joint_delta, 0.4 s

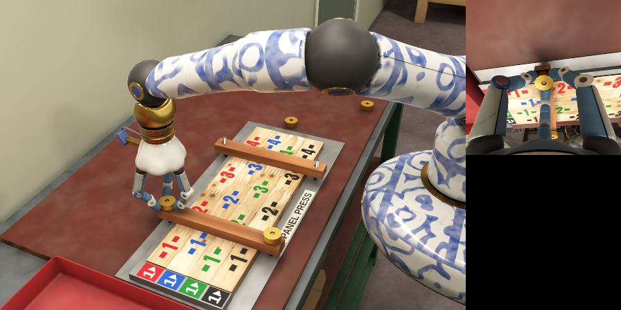R joints -57 61 -58 81 54 67 120, 559 227 72, 0 0 -100, -61 -79 0, 25, tips 0 -20 146, 20 6 146, -15 14 145. Torso joints 562. Base. Camera 89 854 722, 38 -72 -58, -90 -44 -3

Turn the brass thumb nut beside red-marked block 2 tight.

R480532447501551529832484t500515493i475502490m510479490 B500500500
